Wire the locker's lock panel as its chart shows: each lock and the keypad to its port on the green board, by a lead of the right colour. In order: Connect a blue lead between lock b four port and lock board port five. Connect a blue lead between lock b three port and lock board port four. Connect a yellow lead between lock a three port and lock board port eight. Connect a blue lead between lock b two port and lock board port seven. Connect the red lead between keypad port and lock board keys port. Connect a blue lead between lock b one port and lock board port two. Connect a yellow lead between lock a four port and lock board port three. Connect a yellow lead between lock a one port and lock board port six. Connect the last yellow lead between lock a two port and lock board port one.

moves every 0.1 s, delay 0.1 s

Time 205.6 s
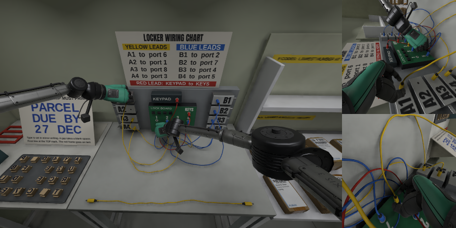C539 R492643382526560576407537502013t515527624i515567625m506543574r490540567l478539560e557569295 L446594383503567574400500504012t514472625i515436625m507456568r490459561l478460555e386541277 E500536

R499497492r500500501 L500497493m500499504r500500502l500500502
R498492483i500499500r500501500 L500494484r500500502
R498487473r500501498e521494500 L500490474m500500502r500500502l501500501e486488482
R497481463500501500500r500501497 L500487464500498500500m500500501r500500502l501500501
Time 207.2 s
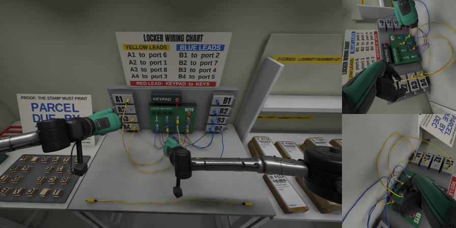C539 R510629340553557562416524549013t515527624i515566625m507544574r490540567l478539560e586574284 L439597343466565567411501454010t515471625i515435625m507456574r490460566l479460559e371541249 E500536

R541502470505520503500 L489524482501480500500
R541502470504520503500 L489524481501481500500
R541502470504520503500e517504482 L489523479501481500500
R541502470504520503500e517502483 L489524475501480500500
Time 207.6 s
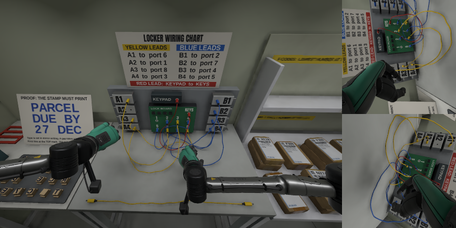C539 R525629329564557552429516569013t515527624i515566625m507544574r490540567l478539560e594577275 L435606336450565558425502434010t515471625i515435625m507456574r490460566l479460559e372544252 E500536

R541502470504520503500 L488524473501480500500
R541502470504520503500 L488524472500480501500
R542501470504520503500 L488524471500480501500
R542501471504520503500 L488524469500480500500
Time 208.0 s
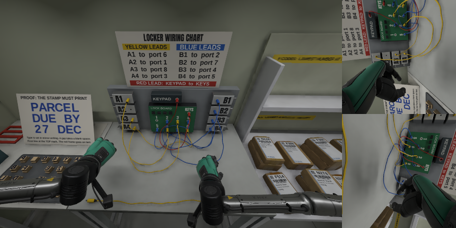C539 R544629315573558534453507588013t515527624i515566625m507544574r490540567l478539560e602578267 L429616323435564542449504414010t515471625i515435625m507456574r490460566l479460559e374548256 E500536

R542501471504520503500 L487525467501480500500
R541503471504520503500 L487526465501480500500
R539505473504520503500e515492481 L489528466500480501500
R532515479504519503500 L492532470500480501500
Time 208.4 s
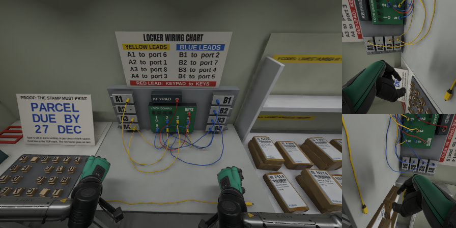C539 R560630302577561517478500598013t515527624i515566625m507544574r490540567l478539560e610576257 L423626310427564523474505404010t515471625i515435625m507456574r490460566l479460559e378555261 E500536

R522526486503517503500 L495535476500482500500
R512534492501511502500 L498537485500488500500e517523513
R504535497 L499535493e514518510
R500528499500501500500 L500527498
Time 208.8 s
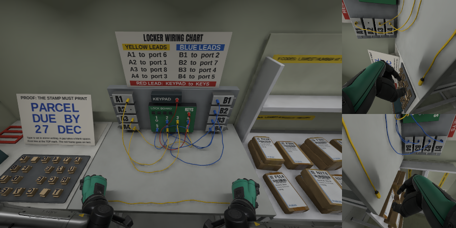C539 R570637295577564504500495600013t515527624i515566625m507544574r490540567l478539560e611577253 L420638299423564507496506400010t515471625i515435625m507456574r490460566l479460559e384565266 E500536

R499519500 L500517499
R500508500 L500507500
hold
hold
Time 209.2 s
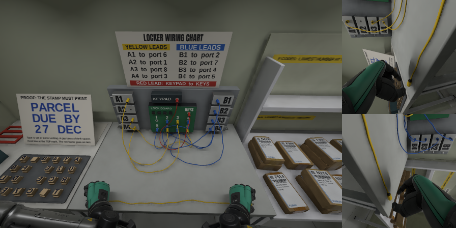C539 R570648295577564502502495600013t515527624i515566625m507544574r490540567l478539560e608581253 L420647298423563505498506400010t515471625i515435625m507456574r490460566l479460559e387569268 E500536

hold
R500502501 L500503500
R499506501 L500506500499500500500
R499511501500501499500 L500512500
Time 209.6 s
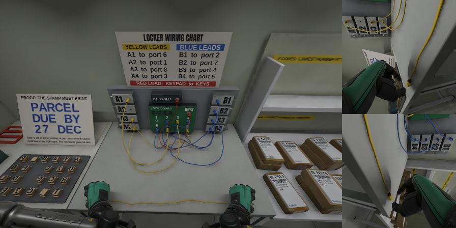C539 R570648295577564502502495600013t515527624i515566625m507544574r490540567l478539560e608581253 L420648298423563505498506400010t515471625i515435625m507456574r490460566l479460559e387569268 E500536

R499514501 L500515500
R500512501 L500514500
R500508500 L501509500
R500504500 L500504500
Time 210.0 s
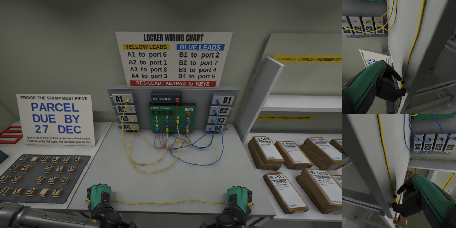C539 R570653295578563501503495600013t515527624i515566625m507544574r490540567l478539560e606583253 L420654298423563505498505400010t514470625i515435625m507456574r490460566l479460559e389572268 E500536

Rt501500500
Rt503500500
Lt504501500
L499501500
Rt503504500i500496500 Lt503495500i501505500
R501500500 Lt503496500
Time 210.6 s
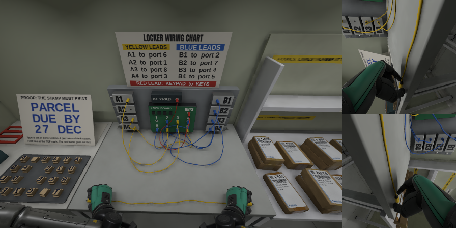C539 R570654296577563501503495600012t512528624i515566625m507544574r490540567l478539560e606584253 L420654298423563505498505400009t512470624i515435625m507456574r490460566l479460559e389573269 E500536

Ri500496500 L499500500t503495500i501505500
Rt502504500i500496500 Lt502495500i501507500
Rt502504500i500496500 Li501507500
Ri500495500 Lt502496500i501507499
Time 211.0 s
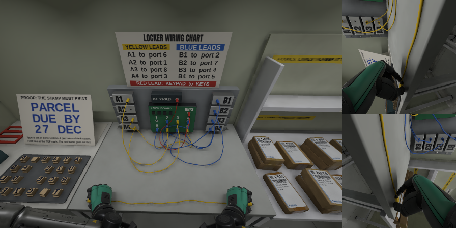C539 R570654295577563501503495600007t513531624i515562625m507544574r490540567l478539560e606584253 L420654298423563505498505400003t513466624i515439626m507456574r490460566l479460559e389572268 E500536

Rt502504500i501494500 Lt502498499i501505498
Rt502504500i501494500 Lt502495498i501508497m500500498r500500498l500500499
Rt502504500i501493499 Li501507498m500500497r500500497l500500498
Rt502501500i501495499 Lt502495499
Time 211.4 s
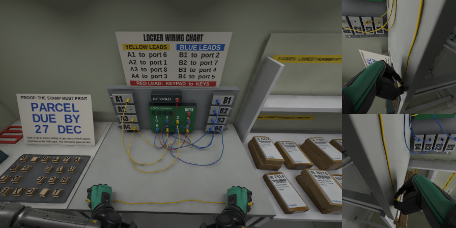C539 R570654296577563502503494600003t513534624i515560626m507544574r490540567l478539560e606584253 L420654298423563505498505400002t513466624i516441626m507456574r490460565l479460559e389572268 E500536

Rt502504499i501493498m500500498r500501498l501500498 Lm500500497r500500497l500500498
Rm500500497r500500497l501500497
Rt502505499i501492498m500500497 Lm500500498r500499498l500500498
R500500499m500500497r500500497l500500498
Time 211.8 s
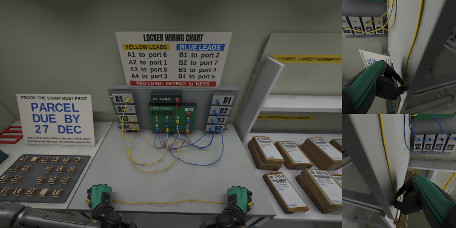C539 R570654296577563502503494600002t514534624i516558626m507544572r490540564l479539558e606584253 L420654298423563505498505400001t514465624i516441626m507456570r490460562l478460556e389572268 E500536

R500497499 L500497500
R499491499m500500497r500501498l500501498 L501492500
R496482500500498500500 L503484500499503500500
R491475501500495500500e505490504 L505478500499507501500
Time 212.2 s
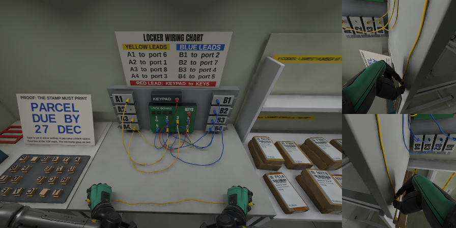C539 R570651295577563502502495600002t515533625i516557626m507544569r490541562l478540556e606583253 L421652298423563505498505400002t515466624i516442626m507456569r490459561l478460555e388572268 E500536

R483473504500490500500e503491507 L508475502498511503500
R475475508500485499500e500494509 L510473505497515504500e490488494
R467481513500482499500e495499512 L512475511496517504500
R462486518500481499500 L511476516497517504500
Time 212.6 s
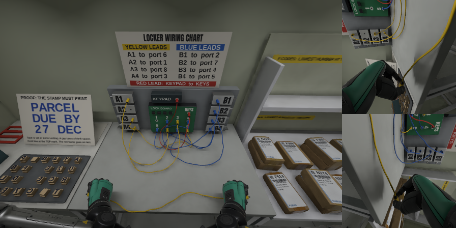C539 R564642297577563511490495599002t515533625i516557626m507544568r490541562l478540555e608580255 L424643300422561514483502401002t515466624i516442626m507456569r490459561l478460555e385567267 E500536

R460490521500481499500 L510478521497517504500
R460491522499482499500t499506498i501494498r500501499 L510478523497518505500t499495499m500500499
R460491521499482500500 L510479524496518505500
R460490521500481500500e488498518 L510479523496518504500
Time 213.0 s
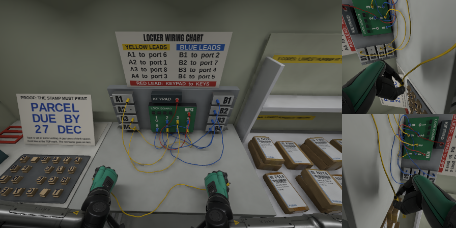C539 R546637307571562532462496592002t514533625i516557626m507544568r490541561l478540555e603581262 L429633309425557532457494410002t514466625i516442626m507456569r490459561l478460555e382560266 E500536

R460491521500481500500e488496518 L509479523497517503500
R460491522500481500500e488496518 L509479524497517503500
R460491521500481500500e488496516 L509479524497517504500
R461492521500481500500e489495516 L509479524497518504500
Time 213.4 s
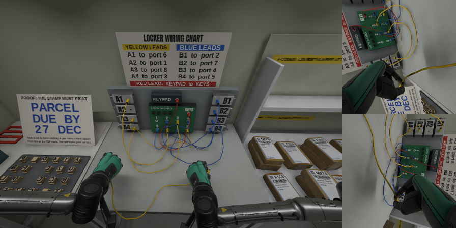C539 R531634316563562548442496581002t513533624i516557626m507544568r490542561l478540555e598581269 L432625318430556545440488421002t513466625i516442626m507456568r490459561l478460555e378553263 E500536

R461491522500481500500e489493516 L509478524497518504500
R461491522500481500500e489492516 L509479524496518504500
R461490522499481500500e489491516 L509479525496517504500
R461491522499481500500e488490516 L509479525497517503500
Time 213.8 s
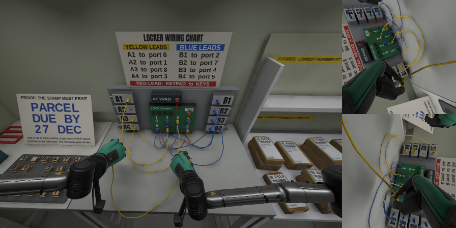C539 R512630326547561564420497560002t513533624i516557626m507544568r490542561l478540555e593578276 L437616330441554560422479442002t513466625i516442626m507456568r490459561l478460555e376547260 E500536

R462492523499481500500e488490516 L508481525497517504500
R463491523500481500500e488488516 L507484526496518504500
R465493526500481500500e488487515 L506490528496518504500
R468494530500481500500 L505493531497518503500
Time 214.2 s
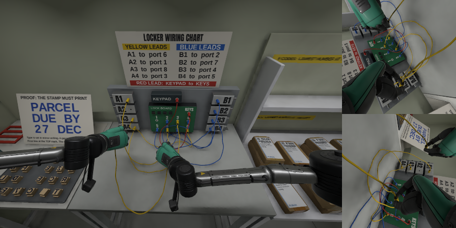C539 R498627335532561573409499541002t513533624i516557626m507544568r490542561l478540555e587574283 L440609339452554569412473460002t513466625i516442626m507456568r490459561l478460555e375542259 E500536

R473498535499482500500 L504498532497517504500
R477501539499482500500 L504501533496517504500
R480503542499483501500 L504502533496518504500t501494498i501505499e512488520
R482503545499485501500e479482516 L503502535497517504500e514491521
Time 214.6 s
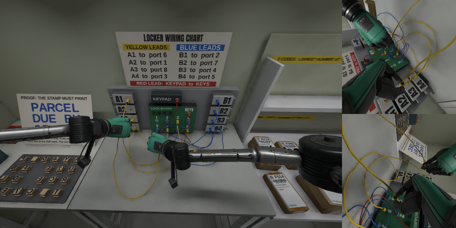C539 R484626351511561579401501513002t513533624i516557626m507544568r490542561l478540555e582569289 L443609354469556577407466487002t513466625i516442626m507456568r490459561l478460555e378537265 E500536

R483503546499491501500 L502502539498512502500e517497524
R485500548500496500500t502506499i501495499 L503500543499506501500e520501527
R492503542 L503502539t502495499i501507498e519505524
R498501536 L502501532500501500500
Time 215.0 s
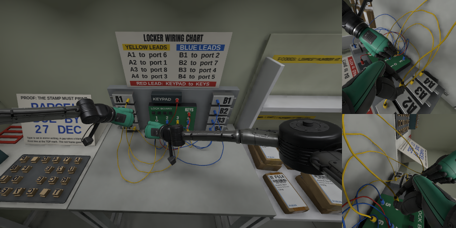C539 R478627367502561579400501502002t513533624i516557626m507544568r490542561l478540555e571563295 L445609368478557579407463501001t514465624i516442626m507456568r490459561l478460555e385535274 E500536

R501498525 L501498523
R501500514 L501500513
R501500506 L501500505
hold
